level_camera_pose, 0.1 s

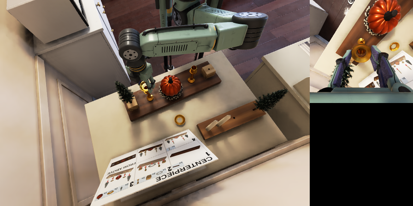R -110 571 314, 0 100 0, 88 0 -48, 52. Base. Camera 754, -11 93 36, 99 12 0
R472643329500600500588500452052 B500500500

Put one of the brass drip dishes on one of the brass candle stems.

R472644329500600500588500452044
